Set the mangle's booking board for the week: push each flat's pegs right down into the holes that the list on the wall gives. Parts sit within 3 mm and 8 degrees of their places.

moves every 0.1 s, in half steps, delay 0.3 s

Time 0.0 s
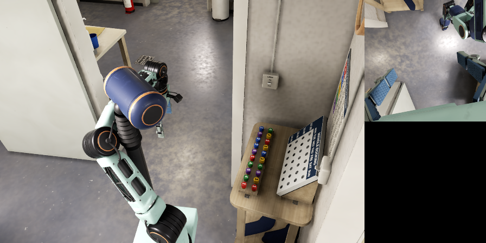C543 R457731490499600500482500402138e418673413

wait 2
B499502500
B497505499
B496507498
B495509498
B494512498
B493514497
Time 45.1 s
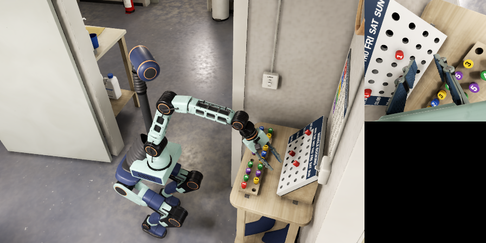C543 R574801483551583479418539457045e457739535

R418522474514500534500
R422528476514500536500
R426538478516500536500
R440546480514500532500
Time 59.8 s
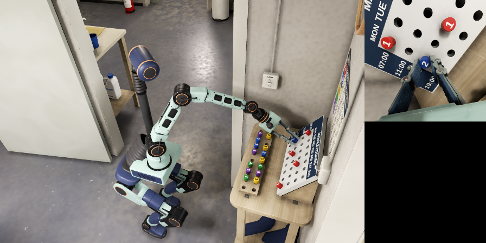C543 R612813530575559469435557450024e475747558

R500502498
hold
hold
R500502498498500500521
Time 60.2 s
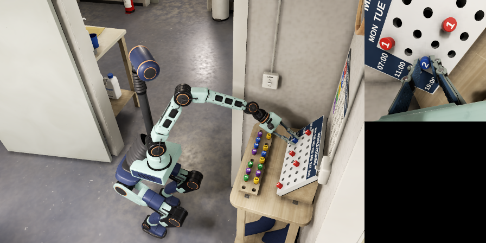C543 R612813530575558469435557450024e475747558

hold
hold
hold
hold
hold
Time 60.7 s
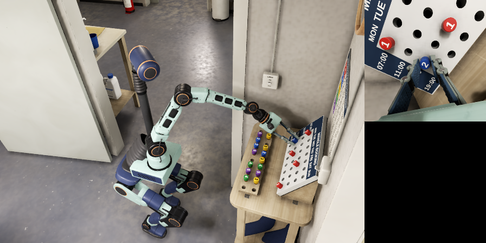C543 R612813530575558468435557450031e475747558

R490492504502500502500
R472476512504500508500
R456468516506500516500
R450472520510500524500
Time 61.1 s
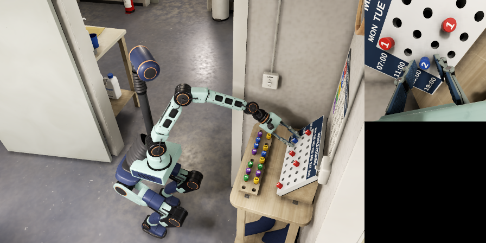C543 R612813530575558468435557450045e475747559

R448482522514500530500
R446490524514500534500
R444496526514500536500
R444502526514500534500
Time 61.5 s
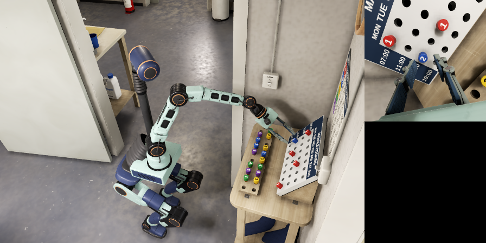C543 R604808533568567471429552453045e469743554

R444506524514498534500
R444506524516498534500
R446506522516500534500
R448508522514500534500
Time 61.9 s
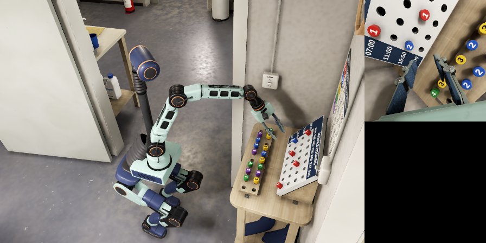C543 R592806538549585479417537458045e469743551

R448516520514500536500
R450524520514500536500
R460534516512500532500
R476542510510500526500
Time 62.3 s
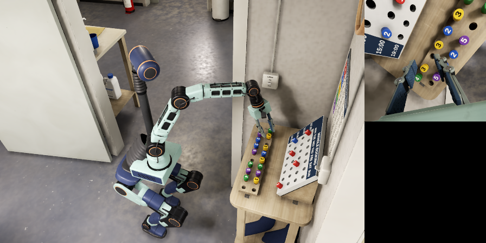C543 R580807543527596489411521460045e472744550

R488538506508500520500
hold
hold
hold
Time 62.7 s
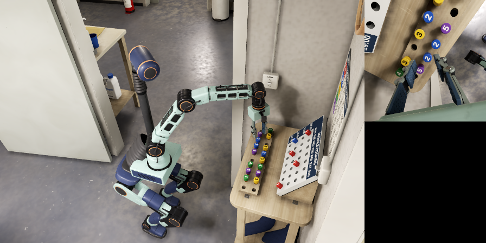C543 R571814547504600498408503461045e480749548

R500524500
R498546500
R500546500
R500528500
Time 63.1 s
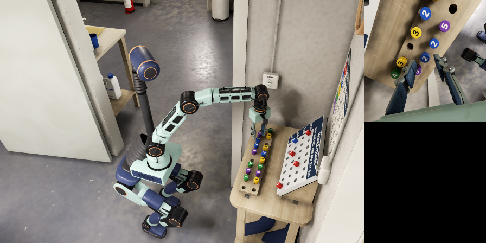C543 R571816547500600500408500461045e482751548

R500514500
hold
hold
R500500500500500500460
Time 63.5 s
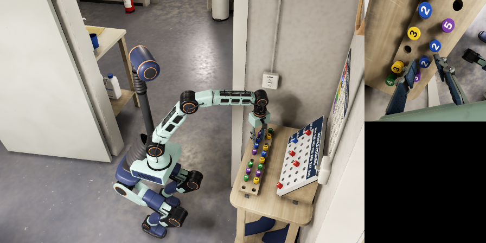C543 R570824547500600500408500461045e482750548

R500500500500500500460
R500500500500500500460
R500500500500500500467
hold
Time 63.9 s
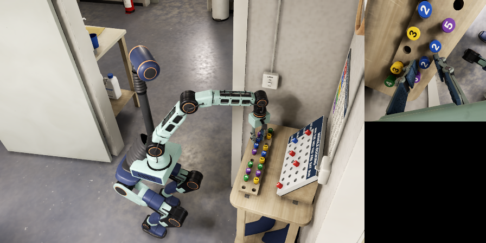C543 R570825547500600500408500461038e482750548

hold
R500496500
R500472500500500498500
R498448500498500494500
R496438498494500484500
